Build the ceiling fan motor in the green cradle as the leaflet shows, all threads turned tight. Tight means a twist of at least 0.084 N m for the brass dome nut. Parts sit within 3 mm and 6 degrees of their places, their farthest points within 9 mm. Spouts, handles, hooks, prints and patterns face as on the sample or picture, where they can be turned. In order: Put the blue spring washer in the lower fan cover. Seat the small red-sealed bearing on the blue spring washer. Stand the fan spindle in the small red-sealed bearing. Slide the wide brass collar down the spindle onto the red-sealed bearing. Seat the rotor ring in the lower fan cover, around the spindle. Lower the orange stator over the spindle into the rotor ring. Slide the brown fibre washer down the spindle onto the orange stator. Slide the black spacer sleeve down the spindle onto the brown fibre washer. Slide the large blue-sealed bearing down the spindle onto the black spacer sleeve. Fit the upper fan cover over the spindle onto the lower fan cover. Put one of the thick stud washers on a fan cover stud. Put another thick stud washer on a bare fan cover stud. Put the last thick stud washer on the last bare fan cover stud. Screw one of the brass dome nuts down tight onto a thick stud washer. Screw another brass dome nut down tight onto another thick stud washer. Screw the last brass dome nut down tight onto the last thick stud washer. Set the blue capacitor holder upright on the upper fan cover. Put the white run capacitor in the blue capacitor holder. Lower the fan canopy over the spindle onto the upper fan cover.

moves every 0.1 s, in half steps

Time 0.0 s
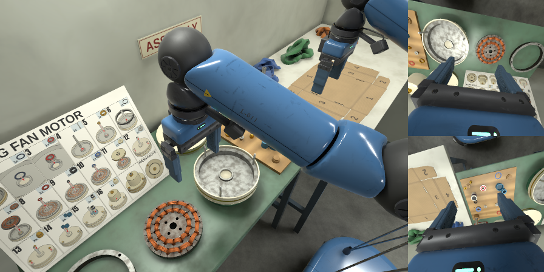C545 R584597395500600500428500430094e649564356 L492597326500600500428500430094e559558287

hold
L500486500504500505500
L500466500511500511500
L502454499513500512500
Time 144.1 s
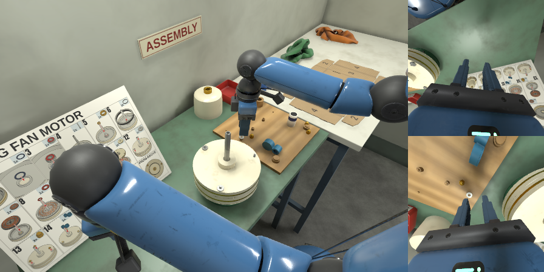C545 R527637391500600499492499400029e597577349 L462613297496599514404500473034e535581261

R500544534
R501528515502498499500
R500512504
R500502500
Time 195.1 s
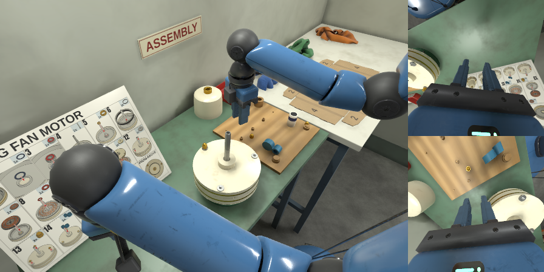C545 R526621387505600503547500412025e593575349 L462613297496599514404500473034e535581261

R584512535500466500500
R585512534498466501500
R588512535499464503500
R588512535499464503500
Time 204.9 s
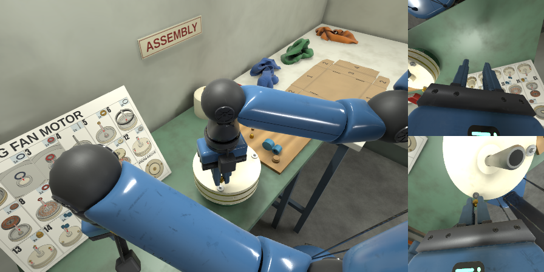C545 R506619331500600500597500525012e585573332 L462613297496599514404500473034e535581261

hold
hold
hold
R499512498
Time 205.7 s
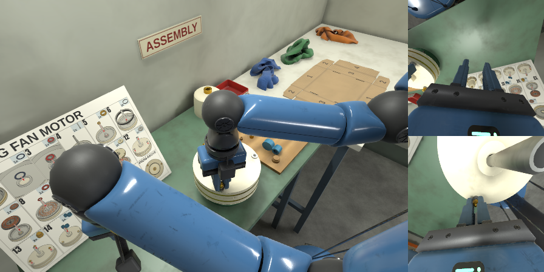C545 R506625331500600500597500525012e585574332 L462613297496599514404500473034e535581261

R500512500
R500506500
hold
hold
hold
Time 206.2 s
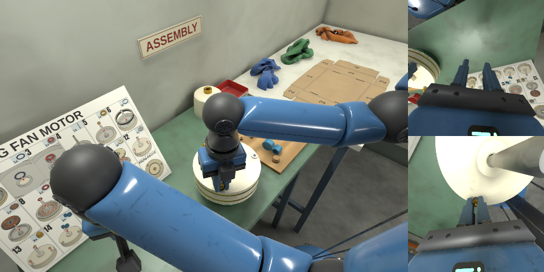C545 R506626331500600500597500525012e585574332 L462613297496599514404500473034e535581261

R500502500500548500500
R500502500500594500500
R500502500500608500500
R500502500500610500500
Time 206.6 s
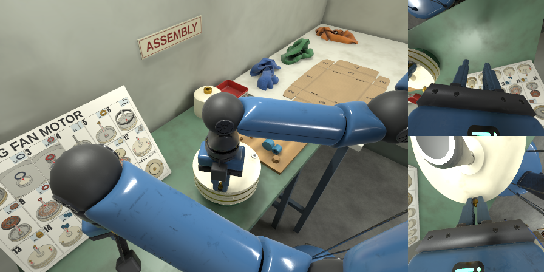C545 R506626331500600500595500470012e585574332 L462613297496599514404500473034e535581261

R500502500498612501500
R500502500498610501500
R500502500500610500500
R500502500500612500500
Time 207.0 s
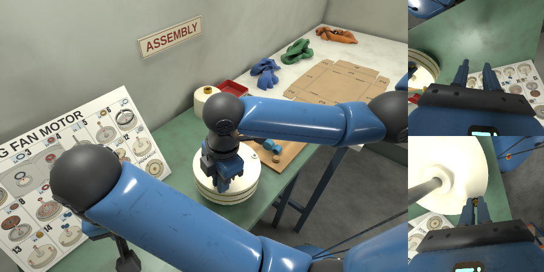C545 R506626331500600500542500409012e585574332 L462613297496599514404500473034e535581261

R500502500500612500500
R500502500500610500500
R500502500500610500500
R500502500500612500500
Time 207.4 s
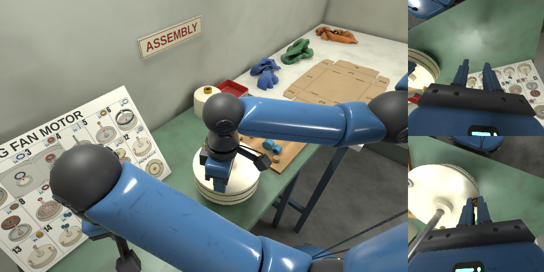C545 R506626331500600500461500408012e585574332 L462613297496599514404500473034e535581261

R500502500500612500500
R500502500500612500500
R500502500500610500500
R500502500500610500500
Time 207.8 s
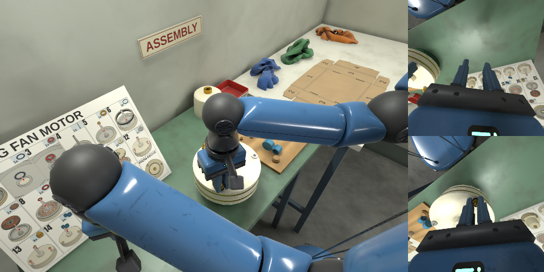C545 R506626331500600500409500458012e585574332 L462613297496599514404500473034e535581261

R500502500500612500500
R500502500500612500500
R500502500500612500500
R500502500500610500500
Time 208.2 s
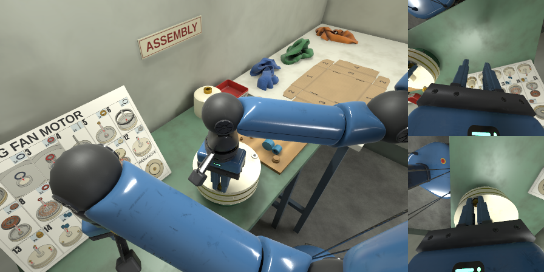C545 R506626331500600500413500549012e585574332 L462613297496599514404500473034e535581261

R500502500500604500500
R500502500500592500500
R500502500500558500500
hold
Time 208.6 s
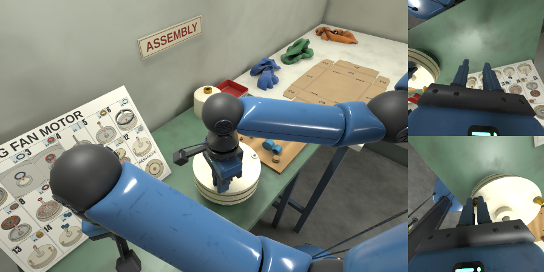C545 R506626331500600500457500590012e585574332 L462613297496599514404500473034e535581261

hold
hold
R500500500500502500510
R500500500500502500509
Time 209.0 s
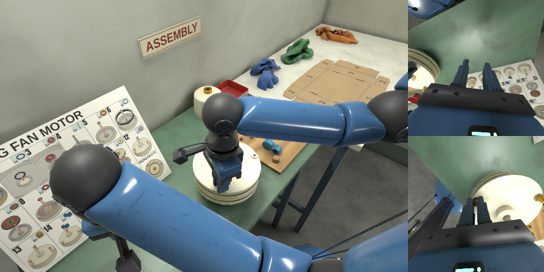C545 R506626331500600500461500592012e585574332 L462613297496599514404500473034e535581261

hold
hold
hold
hold
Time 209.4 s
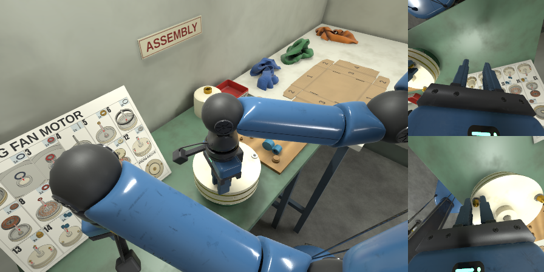C545 R506627331500600500461500592021e585574332 L462613297496599514404500473034e535581261

R500500500500474500500
R500500500500430500500
R500500500500400500500
R499500498500392500500
